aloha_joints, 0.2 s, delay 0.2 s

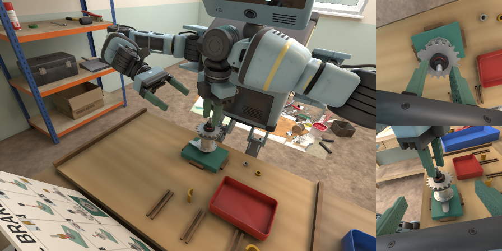R joints 127 66 -94 123 -29 40 -64, 421 -110 198, -3 94 -34, 100 3 0, 110. L joints 134 16 -82 105 -74 98 -119, 413 12 174, -1 1 -100, 49 87 0, 36. Torso joints 360. Base. Camera 874 200 495, -70 -40 -59, -53 84 6
[2.334, 0.278, -1.425, 1.827, -1.287, 1.718, -2.070, 0.32, 2.221, 1.158, -1.648, 2.144, -0.505, 0.698, -1.124, 1.00, 0.360, 0.000, 0.000, 0.000]

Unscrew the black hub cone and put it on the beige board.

[2.314, 0.281, -1.438, 1.841, -1.307, 1.703, -2.065, 0.32, 2.221, 1.158, -1.648, 2.144, -0.505, 0.698, -1.124, 1.00, 0.360, 0.000, 0.000, 0.000]
